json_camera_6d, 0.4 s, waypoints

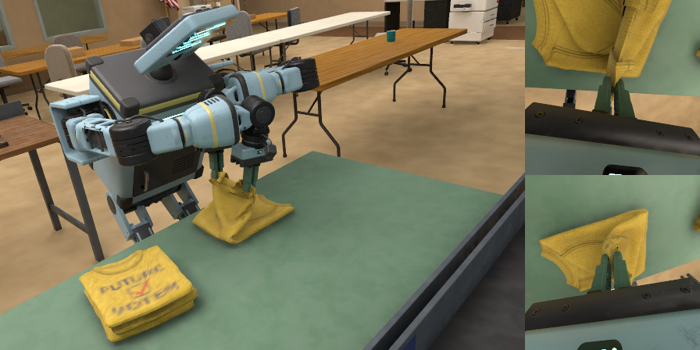R -35 31 1213, -11 92 38, -73 19 -66, 7. L -131 -4 1312, 4 97 24, -74 20 -64, 7. Base. Camera 1453, -10 -91 -41
{"right": {"position": [-0.035, 0.031, 1.213], "rotation": [0.677, 0.349, -0.648, -0.729, 0.188, -0.659], "gripper": 0.007}, "left": {"position": [-0.131, -0.004, 1.312], "rotation": [0.669, 0.152, -0.728, -0.742, 0.195, -0.641], "gripper": 0.007}, "base": [0.000, 0.000, 0.000]}

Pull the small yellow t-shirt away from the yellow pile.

{"right": {"position": [0.013, 0.061, 1.271], "rotation": [0.674, 0.346, -0.652, -0.722, 0.121, -0.682], "gripper": 0.005}, "left": {"position": [-0.083, 0.028, 1.369], "rotation": [0.669, 0.163, -0.725, -0.743, 0.127, -0.657], "gripper": 0.005}, "base": [0.000, 0.000, 0.000]}
